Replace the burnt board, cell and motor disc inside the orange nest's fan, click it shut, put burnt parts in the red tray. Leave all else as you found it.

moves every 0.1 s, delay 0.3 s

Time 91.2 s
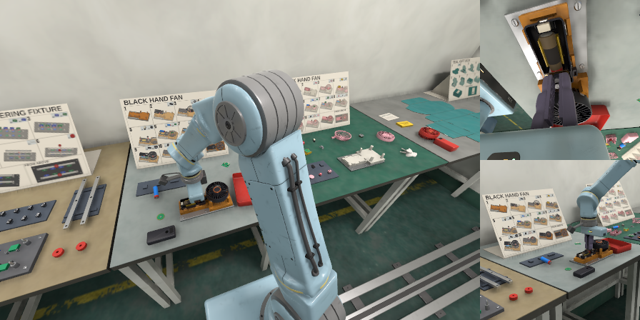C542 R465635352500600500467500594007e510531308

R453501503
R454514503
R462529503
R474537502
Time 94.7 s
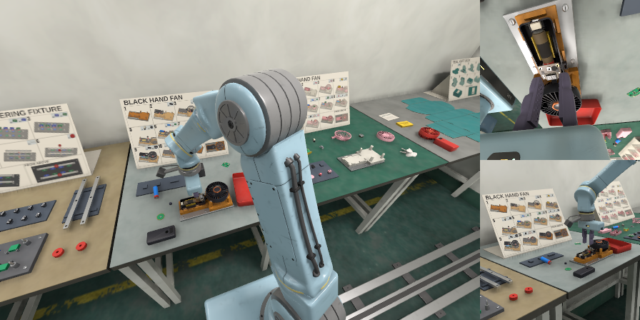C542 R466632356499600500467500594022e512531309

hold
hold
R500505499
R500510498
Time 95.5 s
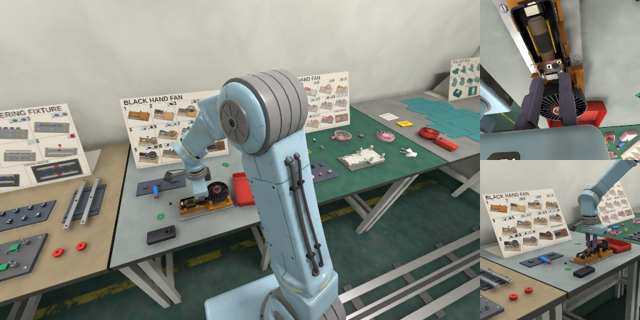C542 R468636355500600500467500594022e511532310

R500500500500500500488
hold
hold
hold
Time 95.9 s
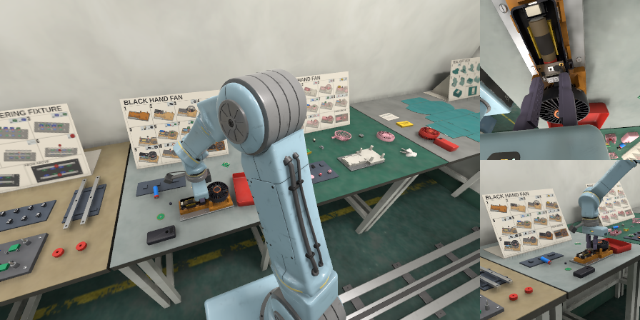C542 R468636355500600500467500594022e511532310

hold
R500500500500500500494
hold
hold
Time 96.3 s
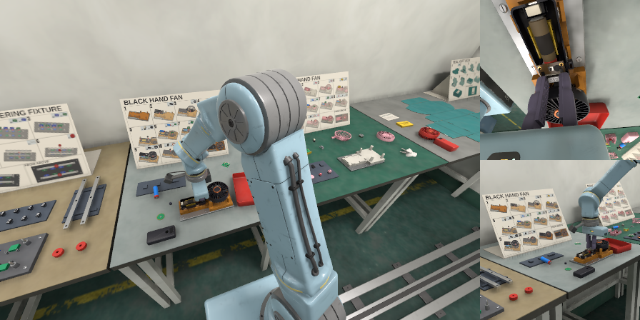C542 R468636355500600500467500594015e511532310

R499491501
R499482504
R496479512
R493483523
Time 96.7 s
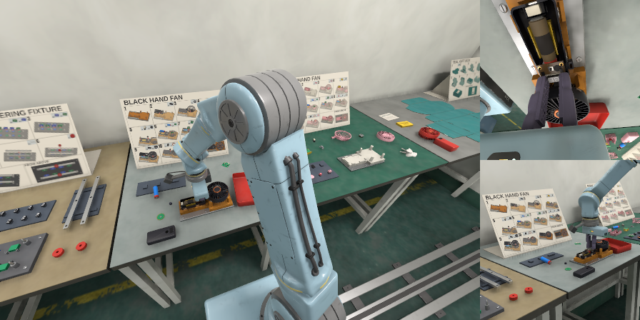C542 R468636355500600500467500594015e512531309

R489493534
R486505542501500500500
R486517544e486523535
R487523540
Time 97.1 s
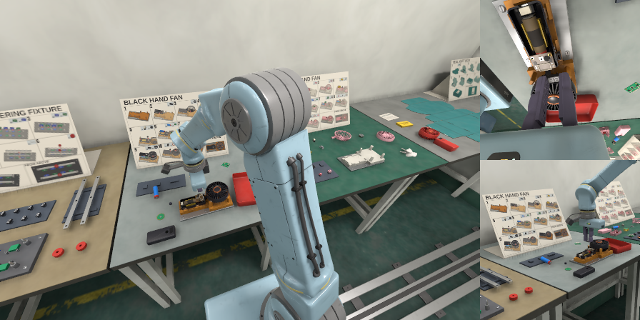C542 R466628362500600500467500594015e511533312

R489530534501500501500
R491533527502500501500
R496529516
R498521506
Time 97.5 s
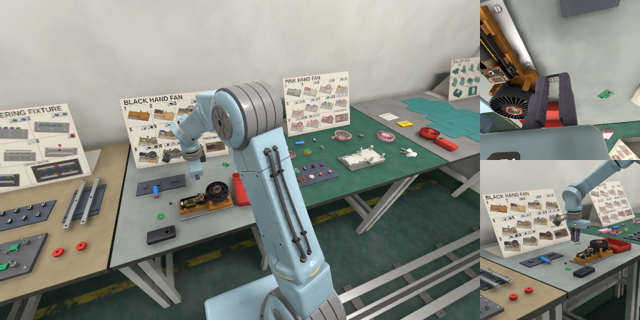C542 R459635379500600501467499594015e504543326

R500513501
R500507500
hold
hold
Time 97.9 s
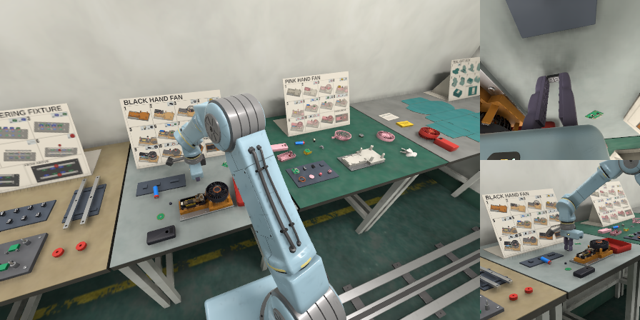C542 R458646385499600502467498594015e501549332

R500501500500500500510
R500501500500500500508
hold
hold
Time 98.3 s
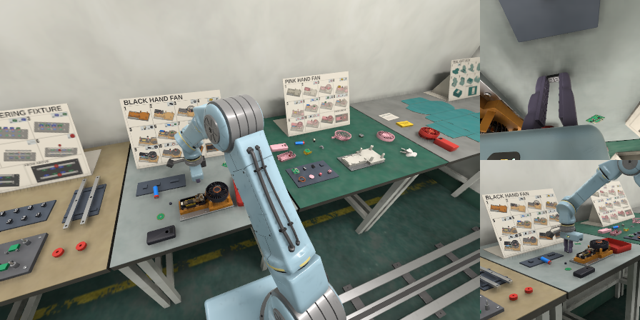C542 R458647385499600502467498594015e501549332

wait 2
R500492500
R500482499500500500517
R502472489
R505468478499500500500
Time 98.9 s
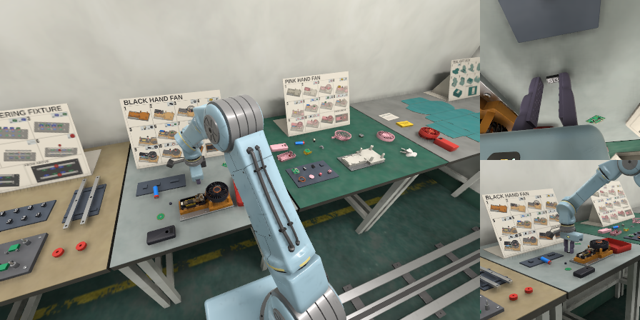C542 R458647385499600502467498594023e501549332

R509472466
R511480458499500499500
R511489454
R510497457499500499500
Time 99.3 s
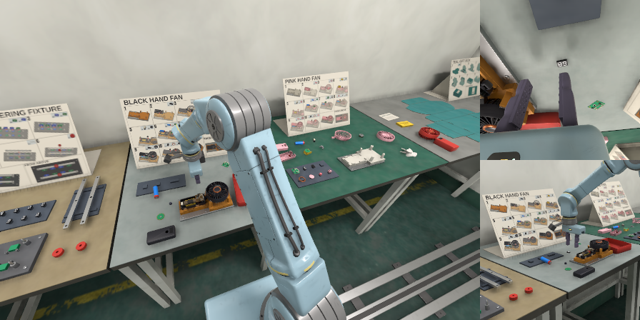C542 R459635379499600502467498594040e505540322

R508505468
R505509480
R502507491
hold
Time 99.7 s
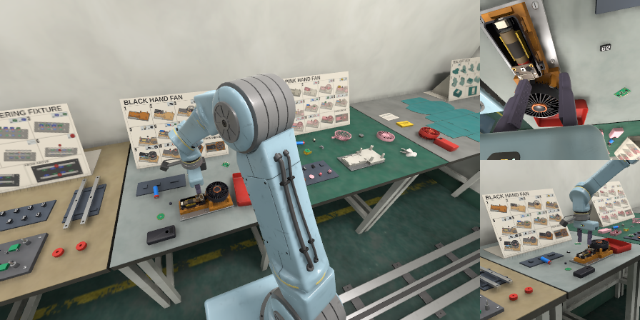C542 R464631360500600501467499594040e510533311

R500500500499500500500
hold
hold
hold
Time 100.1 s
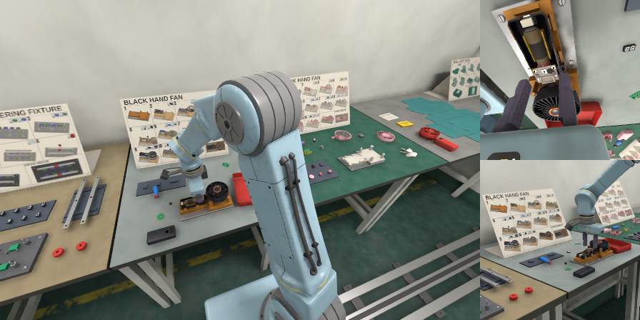C542 R465634357500600501467500594040e510532310

R501504499500501500500
R501507498
R501508498500501500500
R500507499
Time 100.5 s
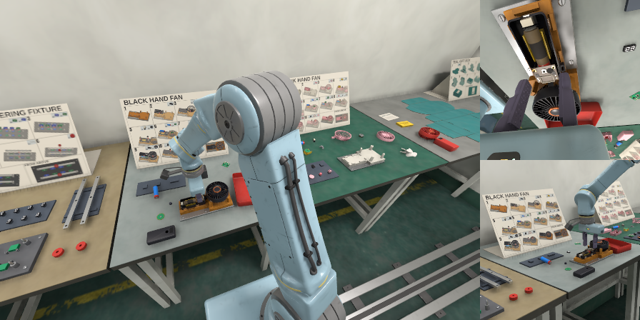C542 R465634357500600500468500595040e510532310

R500505499
hold
R501499499
R501499500500500500487
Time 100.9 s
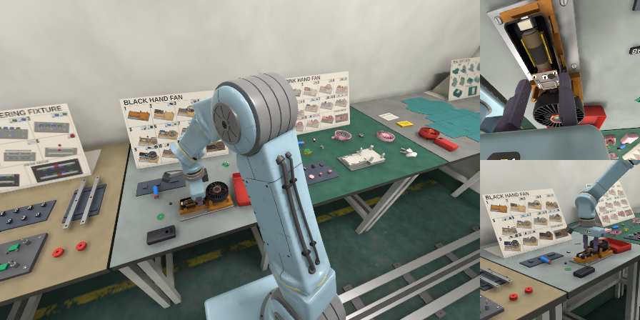C542 R465637356500600500468500595040e509533311

R500500500
hold
hold
hold
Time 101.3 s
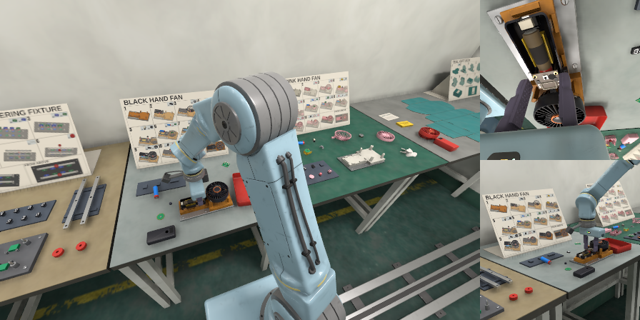C542 R466637356500600500468500595031e509533311

R500500500500500500494
hold
hold
R500491500
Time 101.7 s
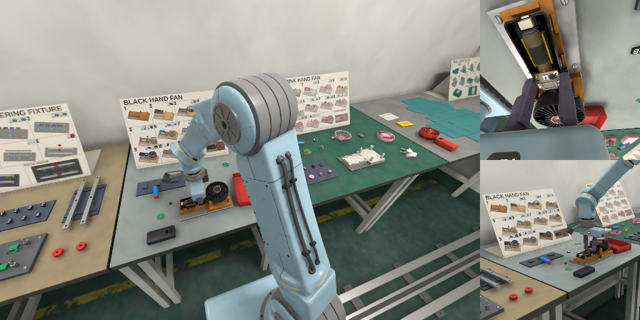C542 R466637356500600500468500595031e509533311

R501480500e510493493
R505469501e516490489
R512464504
R523468507
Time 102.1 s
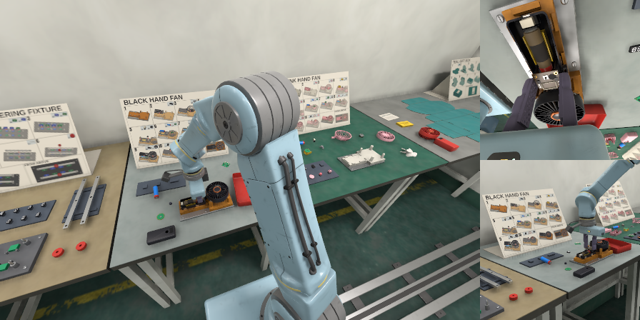C542 R466633356500600500468500595031e511532310

R532480510
R540495513
R544508513
R544518513
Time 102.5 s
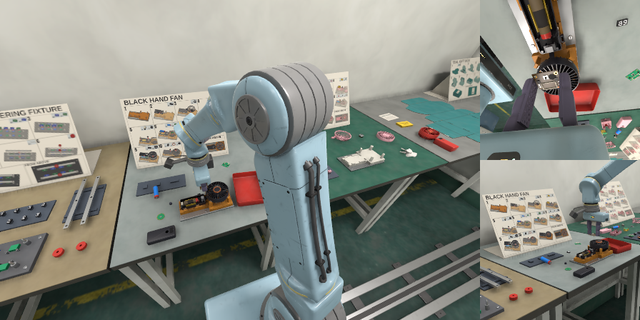C542 R475620359500600500468500595031e519528304

R542524513
R538528512
R533528510
R524523507
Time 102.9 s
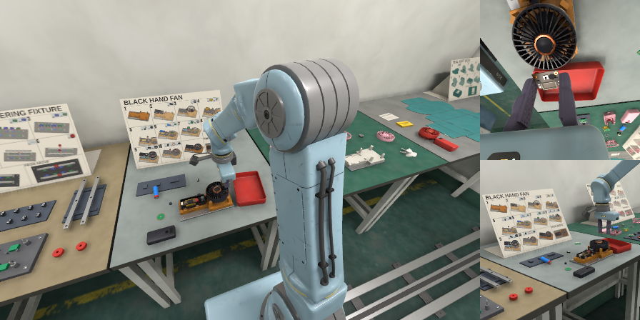C542 R493627365500600500468500595031e524528306

R515518504
R506509502
hold
hold
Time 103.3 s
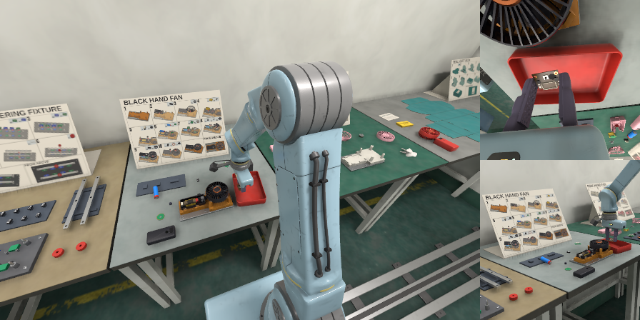C542 R504637368500600500468500595031e525530313

hold
hold
R503509500
R505518501
R504520501
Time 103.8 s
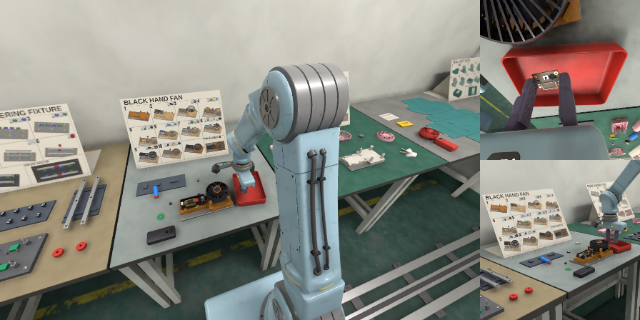C542 R505638369500600500468500595031e525530313

R501516500
R500511500
R500507500
hold
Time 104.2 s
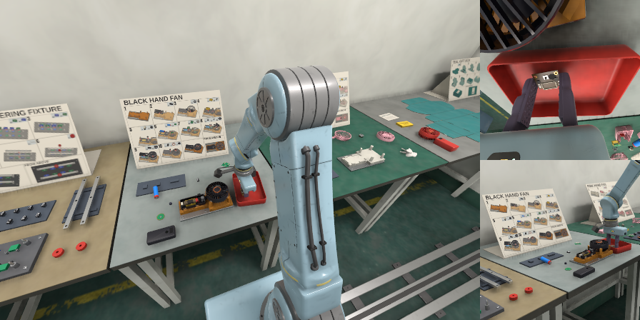C542 R506645369500600500468500595031e524533318

hold
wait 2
R500501500500500500510
R500501500500500500509
hold
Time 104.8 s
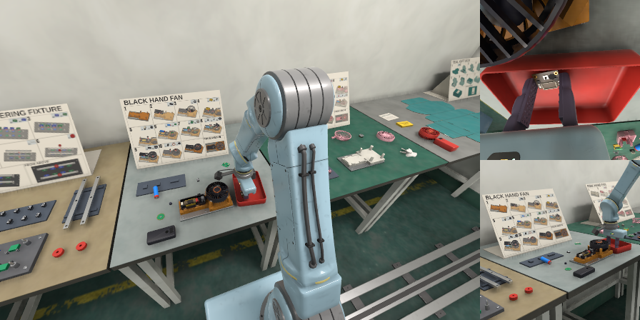C542 R506647369500600500468500595031e524533319

hold
hold
hold
R500494500
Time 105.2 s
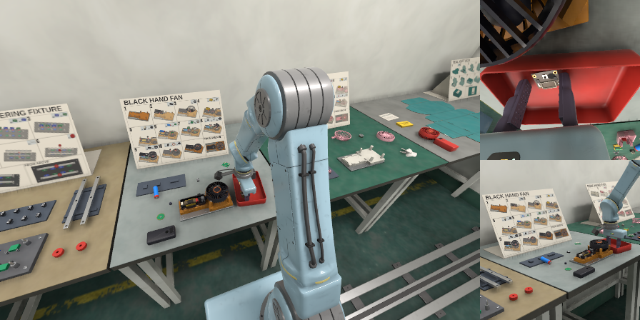C542 R506647369500600500468500595040e524533319

R499485501500498500500
R495474500500493500500
R490469497500488500512
R482467493500482500500
R475470490500477500500
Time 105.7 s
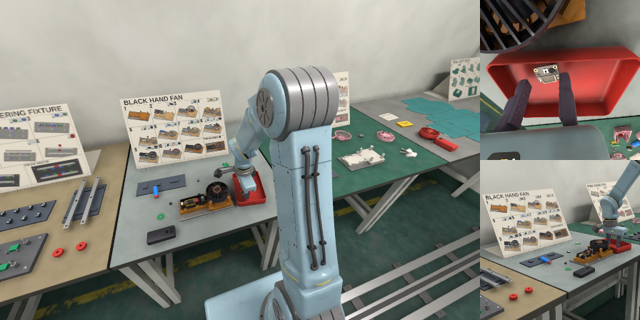C542 R505641369500600500464500593040e525531315

R471475489500474500500
R468480487500472500500
R466484487500471500500
R465488486500471500500
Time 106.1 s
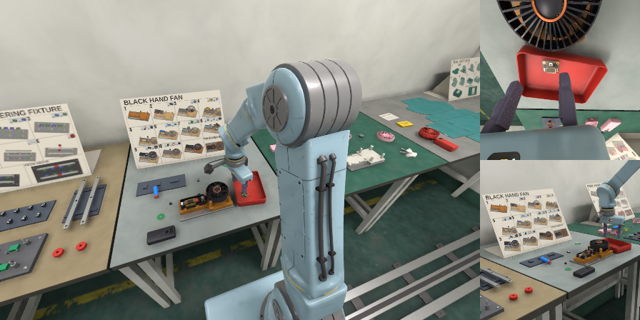C542 R496628365500600500436500577052e526527307

R465491487500471500500
R465494486500471500500
R465498486500471500500
R464502486500472500500
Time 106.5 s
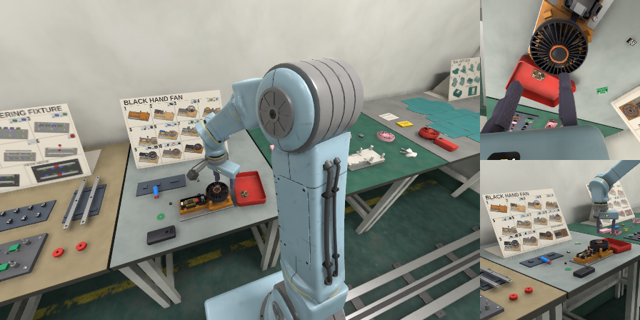C542 R481622359500600500410500543052e523527304

R463506486500473500500
R464511485500474500500e487508514
R468519487500476500500
R474525491500479500500
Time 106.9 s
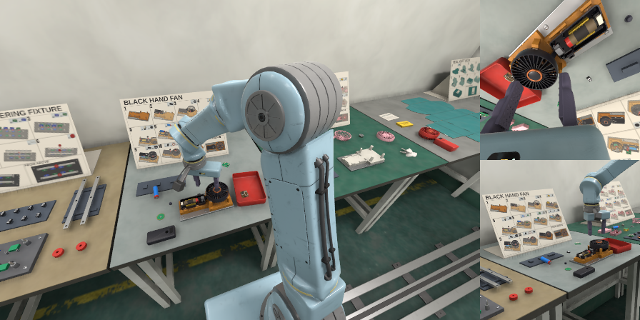C542 R465622353500600500400500502052e518529307

R483525493500485500500
R493519497500491501500
R498511499
R500504500500499500500
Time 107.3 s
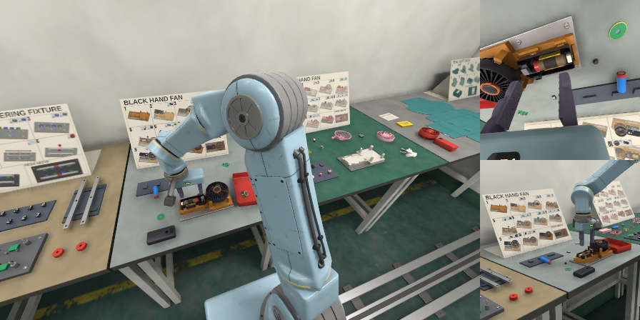C542 R454632348501600500404501471052e512533314

hold
hold
R500500500
hold
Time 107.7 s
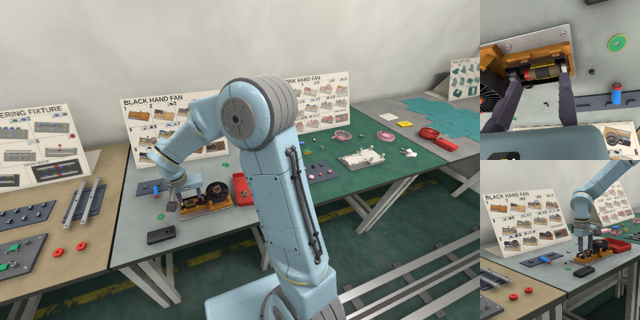C542 R454635347500600500405500467052e511534315

hold
R499506500
R498512499
R498510499
R500503500500501501493
hold
R501500500500500500500
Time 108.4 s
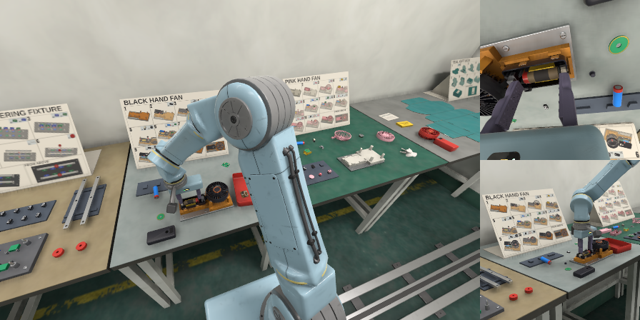C542 R453638347500600500405500467052e509535316

R500500500
hold
R500500500500500500495
hold
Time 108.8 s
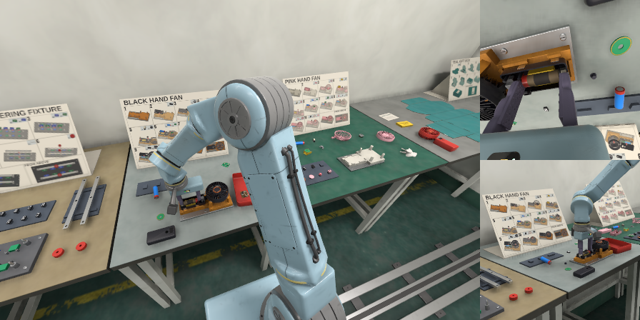C542 R453638347500600500405500468049e509535316

hold
hold
R500492500
R501484500
R506476503
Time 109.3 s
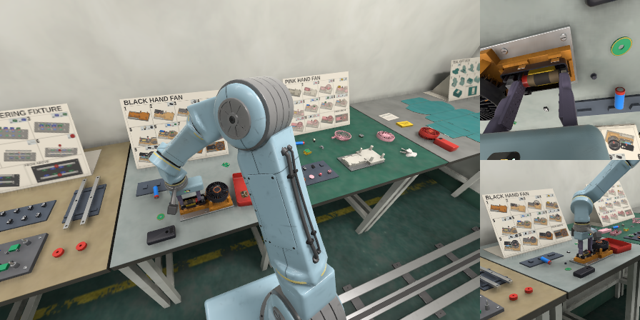C542 R454638347500600500405500468049e509535316

R513472507
R525473512
R536479517
R544487521
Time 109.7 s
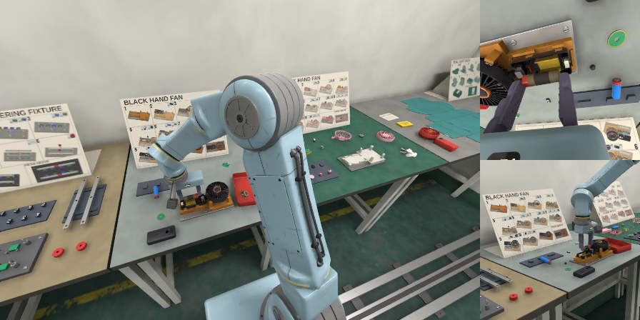C542 R456629349500600500405500468049e514532312

R546493522
R546499522
R545504522
R546508522
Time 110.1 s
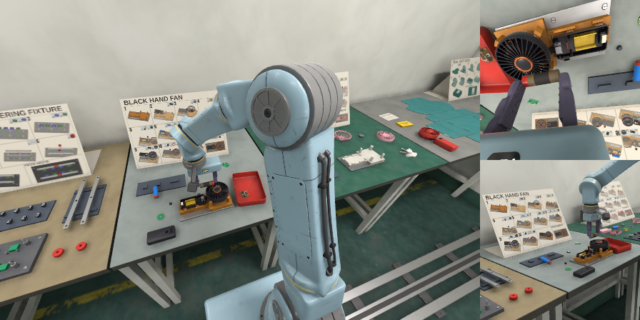C542 R474622358499600500405499468049e524528308

R545511521
R542516520
R536521517
R525521512
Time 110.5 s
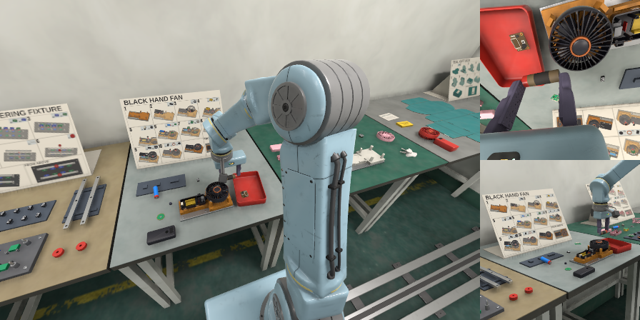C542 R493625367499600500405499468049e530528310

R513517506
R505510502
hold
hold
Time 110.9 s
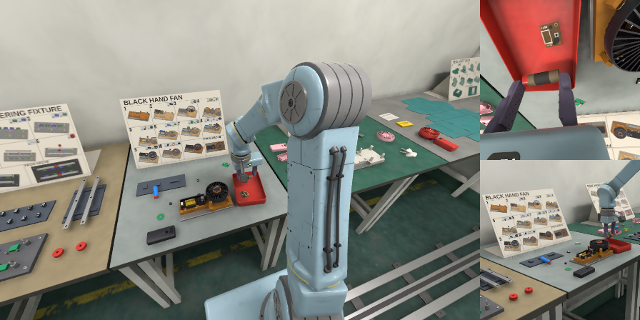C542 R504634373499600500405499468049e533531316

hold
hold
R498510501
R497519502
R497520502
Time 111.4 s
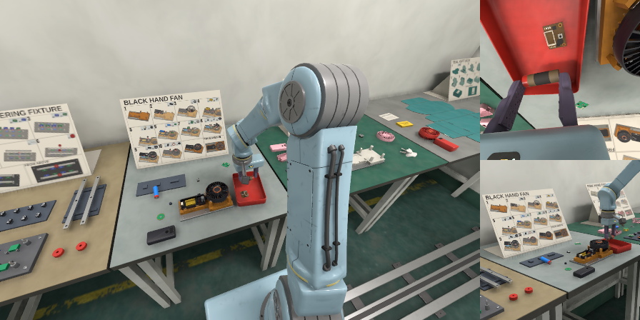C542 R505634373500600501405500468049e533531316

R499516500500500500500
R500511500e502505508
R500506500
hold
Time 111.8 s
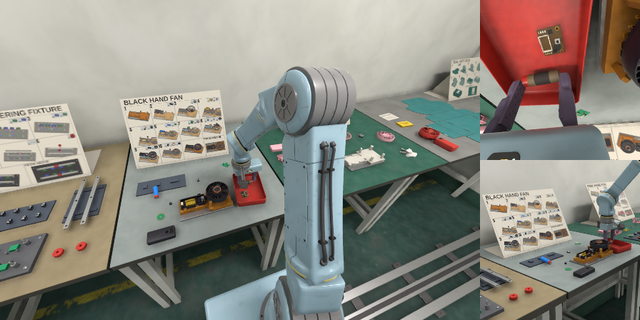C542 R504642373500600500405500468049e532534322

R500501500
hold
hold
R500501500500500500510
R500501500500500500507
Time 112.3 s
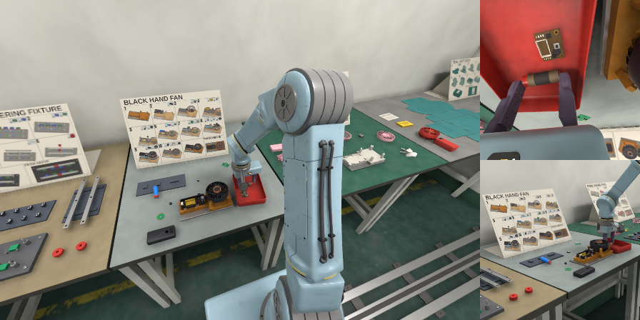C542 R504643373500600500405500468049e533534323

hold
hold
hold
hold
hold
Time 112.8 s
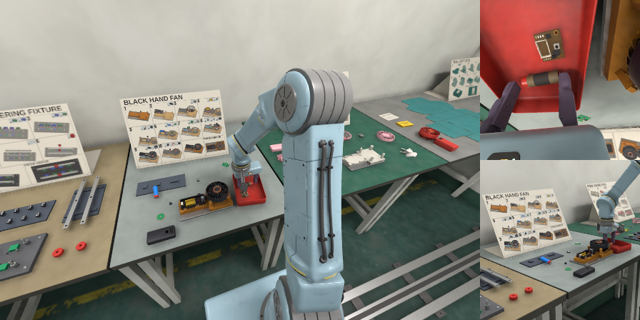C542 R504644373500600500405500468056e532534323

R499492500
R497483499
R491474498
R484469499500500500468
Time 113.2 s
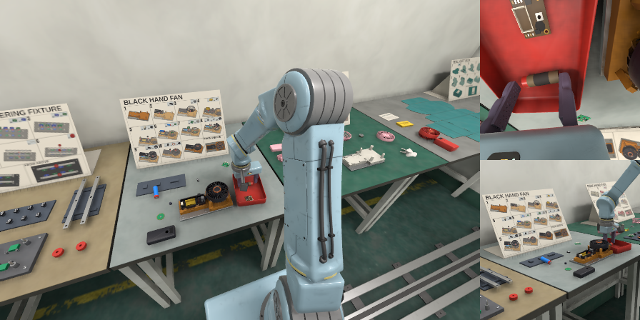C542 R504643373500600500405500468056e533534322

R470471497
R458477496
R451486496
R449493496
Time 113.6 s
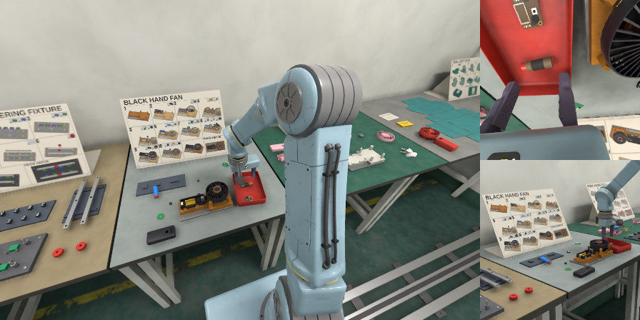C542 R498632373500600501405500468053e531531316

R447498496
R447500495
R447503495
R448505495
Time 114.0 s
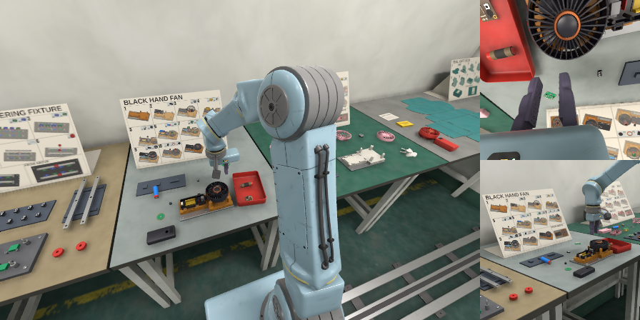C542 R477626370500600500405500468024e522533318

R448507496
R448508495
R449510495
R449511495
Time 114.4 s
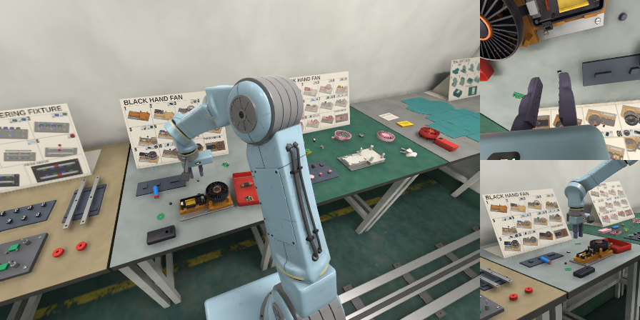C542 R454628368500600500405500468024e509539323

R450512496e467525511
R454513496
R466512497500500500500
R478510498
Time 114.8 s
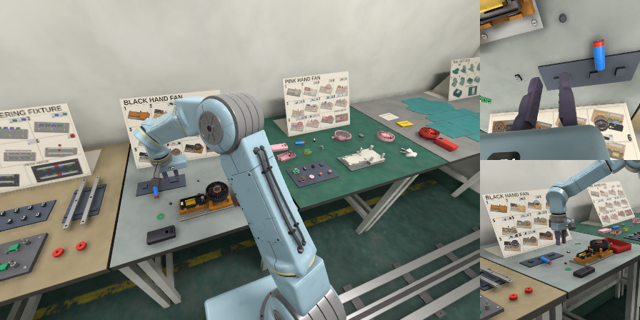C542 R432632365500600500405500468024e494549327

R489506499
hold
hold
hold
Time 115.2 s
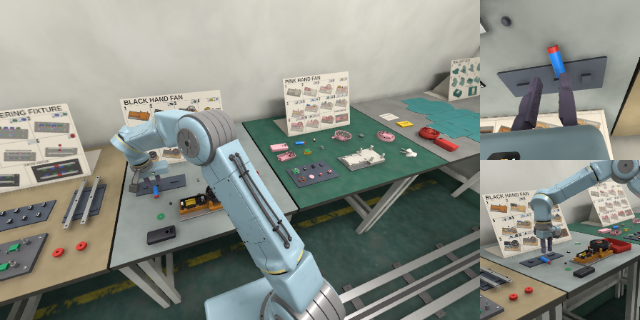C542 R419637364500600500405500468024e486556328

hold
R501503500506498502500
R501507499511497504500
R501511497512497505500
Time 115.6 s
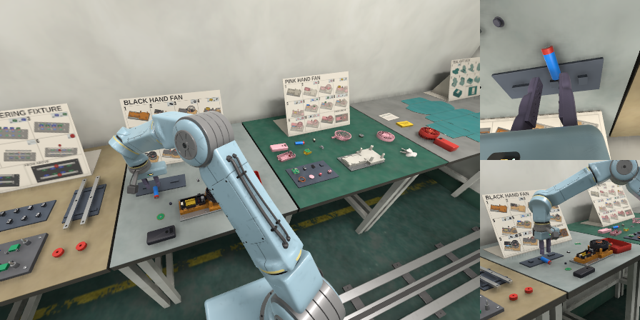C542 R418637364500600500405500468024e486556328

R501514498511497504500
R501513499
R500509500
R501506502501500500500
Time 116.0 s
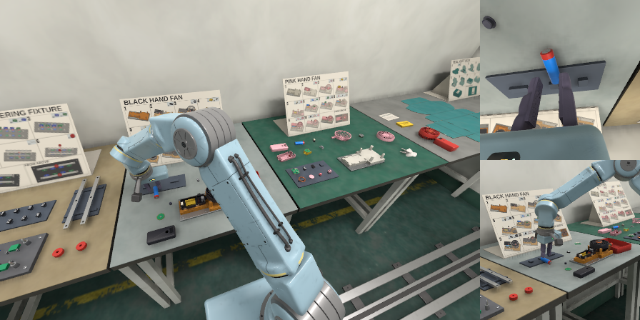C542 R419642363494599516407500464024e487552324

R502502500
R502500500
hold
hold
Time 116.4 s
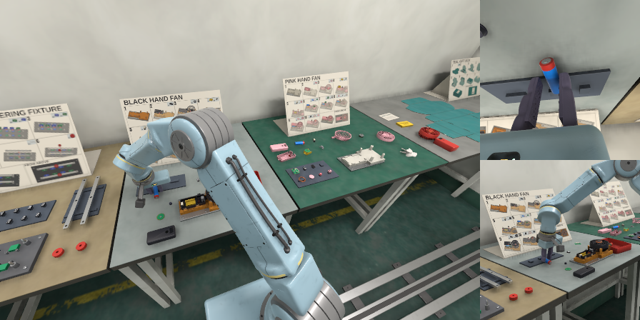C542 R419644363493598518407500463024e486552324

R500500500500500500486
hold
hold
hold
hold
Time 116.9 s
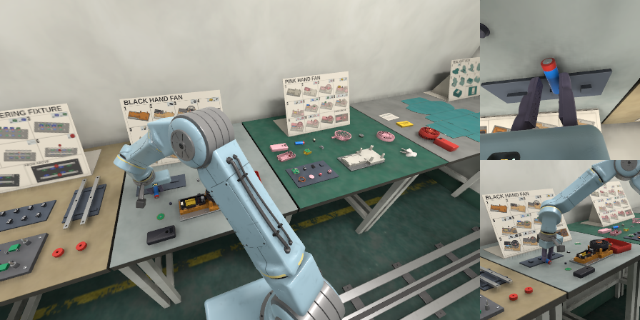C542 R419644364493598518407500463022e486552324

hold
R500500500500500500494
hold
hold
